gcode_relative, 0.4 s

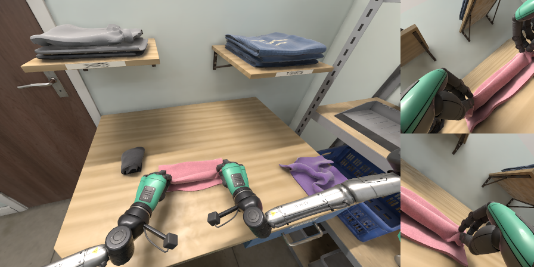R 432 -176 840, 63 -1 -78, 78 0 63, 0, tips 18 44 123, 26 57 126, 3 60 127, -13 50 121, -28 53 109. L 426 25 845, 58 -26 -77, -70 32 -63, 0, tips 18 -47 122, 20 -60 127, 3 -52 124, -12 -49 122, -28 -51 109. Base. Head -12 36. Camera 129 -18 1329, 73 -17 -66, -21 -98 2

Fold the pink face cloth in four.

T1 G91 G1 X-6.3 Y0.4 Z-10.8 A-0.1 B-0.5 C-0.2 S0.0
T1 M100 (thumb) 0.1 1.1 0.3
T1 M100 (little) -0.1 -1.0 0.0
T2 G91 G1 X-6.3 Y0.3 Z-14.1 A-0.6 B-0.5 C0.0 S0.0
